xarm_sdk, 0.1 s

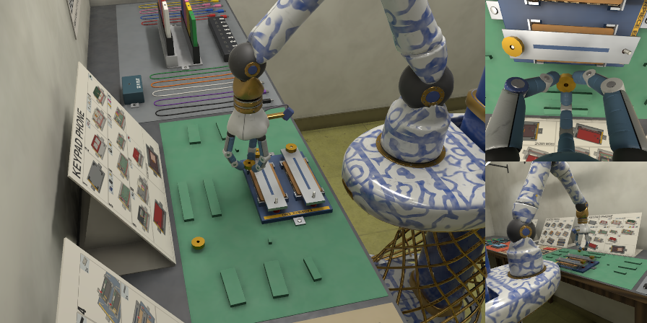R 450 -23 83, -1 0 -100, 47 88 -1, 21, tips 0 -19 146, 16 9 147, -16 10 146. Base. Camera 662 822 768, -18 -77 -62, -97 23 -1
arm.set_servo_cartesian([450.4, -23.1, 82.6, -179.6, -0.6, 152.1])
arm.set_gripper_position(127)
arm.move_thumb(0.0, -18.8, 146.1)
arm.move_index(16.3, 9.0, 146.6)
arm.move_middle(-15.9, 9.6, 146.0)
base.move(0.0, 0.0, 0.0)

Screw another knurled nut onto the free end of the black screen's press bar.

arm.set_servo_cartesian([444.2, -9.4, 82.8, -179.9, -0.6, 174.5])
arm.set_gripper_position(40)
arm.move_thumb(0.0, -7.6, 141.2)
arm.move_index(1.8, -1.4, 138.5)
arm.move_middle(-2.7, 1.8, 138.9)
base.move(0.0, 0.1, 0.0)
